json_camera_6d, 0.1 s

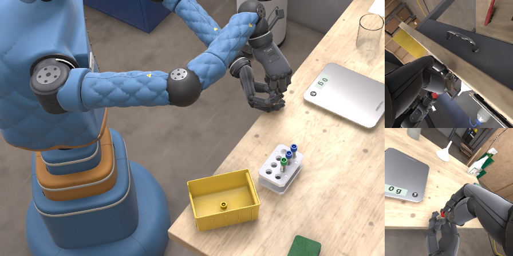R 234 -115 1753, 8 62 78, 50 65 -57, 0, tips 15 40 122, 24 53 124, 6 53 123, -13 41 61. L 250 -79 1802, 94 24 -23, 30 -91 28, 0, tips 27 -50 119, 25 -58 122, 6 -30 79, -13 -47 116. Camera 1409, -7 -62 -78
{"right": {"position": [0.234, -0.115, 1.753], "rotation": [0.863, -0.433, 0.260, 0.499, 0.655, -0.568], "gripper": 0.000, "thumb": [0.015, 0.040, 0.122], "index": [0.024, 0.053, 0.124], "middle": [0.006, 0.053, 0.123], "ring": [-0.013, 0.041, 0.061]}, "left": {"position": [0.250, -0.079, 1.802], "rotation": [0.146, 0.329, 0.933, 0.295, -0.915, 0.276], "gripper": 0.000, "thumb": [0.027, -0.050, 0.119], "index": [0.025, -0.058, 0.122], "middle": [0.006, -0.030, 0.079], "ring": [-0.013, -0.047, 0.116]}}

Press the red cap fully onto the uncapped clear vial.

{"right": {"position": [0.234, -0.116, 1.753], "rotation": [0.864, -0.432, 0.259, 0.498, 0.655, -0.568], "gripper": 0.000, "thumb": [0.018, 0.048, 0.119], "index": [0.024, 0.051, 0.122], "middle": [0.006, 0.051, 0.121], "ring": [-0.013, 0.041, 0.061]}, "left": {"position": [0.250, -0.078, 1.803], "rotation": [0.147, 0.327, 0.934, 0.294, -0.916, 0.274], "gripper": 0.000, "thumb": [0.026, -0.065, 0.110], "index": [0.024, -0.046, 0.117], "middle": [0.006, -0.035, 0.088], "ring": [-0.012, -0.037, 0.110]}}
